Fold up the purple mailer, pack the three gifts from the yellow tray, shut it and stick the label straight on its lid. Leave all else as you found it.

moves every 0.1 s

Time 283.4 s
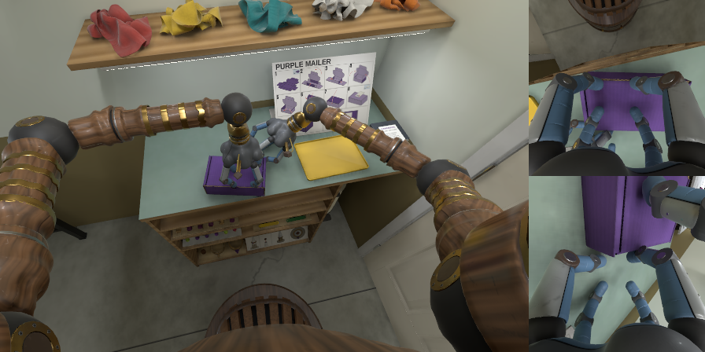C557 R495685401429570495446450568059t500461678i544493680m500540679r460500679e615625327 L484673363500599489428492431073t500545678i544498677m503453679r452503679e388593331 E493557

Ri500497500 L500502497494500500500t500503501i503501501r501500500
Ri499498499 Lt500503501i504502501m497498500
Ri498498499 Li504502501m497498501r500499501
Ri498499499 Lr500498501
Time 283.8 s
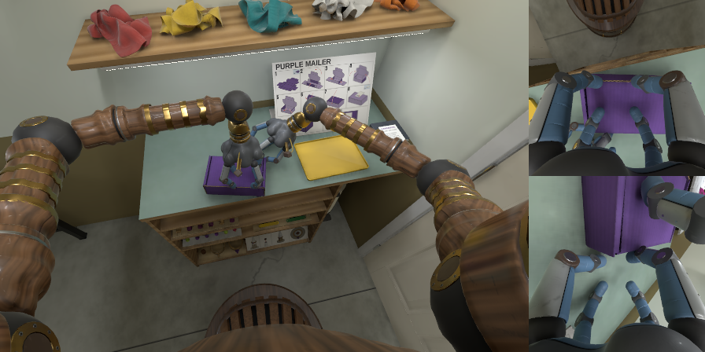C557 R495685401429570495446450567059t500461678i542493679m500540679r460500679e615625327 L484673362500599487428490431077t500549679i548500679m501452678r452503679e389593332 E493557

Ri498500500 Lm497499501
Ri498501500 Lm497499501r499498500
Ri498502500 Lr499497500
Ri499506500
R507490501t500505501i494506500m500494500r506500500e505493502 Lm497498501r499497500
R523473503502501500500t500510501i488504500m500489500r512500500e517486499
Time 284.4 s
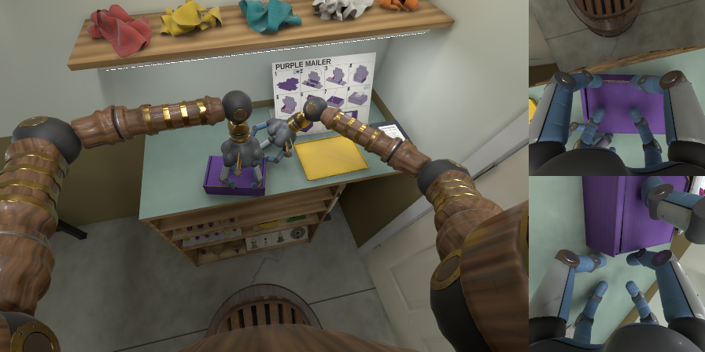C557 R497683402429571495445450567057t500462679i539498679m500539679r461500679e616624327 L484673362500599487428491431077t500549679i549500679m500452679r452501679e389593332 E493557

R534464495504502499500t500512500i487502500m500488500r512500500 L498502501499499500500r499497501
R535467477508503499500t500503499i496501499m500496499r504500499 L498502506499497500500r498497501
R533472464510504498500t500509496i487500494m500487494r513500494e543496459 L498502510500496501500
R532473460511504498500t500504500i496500500m500496500r504500500e542495455 L498502511500496501500
